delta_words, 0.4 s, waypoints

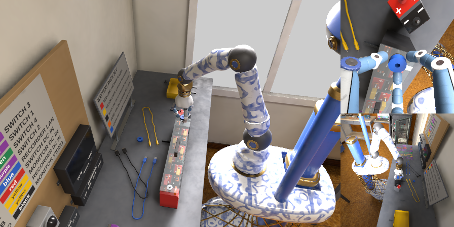R 83 920 986, 1 100 1, 94 -1 -33, 36, tips 0 -26 146, 22 13 147, -23 14 147. Base. Camera 1075, 1 67 74, 100 -2 0

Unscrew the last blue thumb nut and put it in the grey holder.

R right 0 tipaway 0 close 8t500504501i496498500m505497500 B500500500
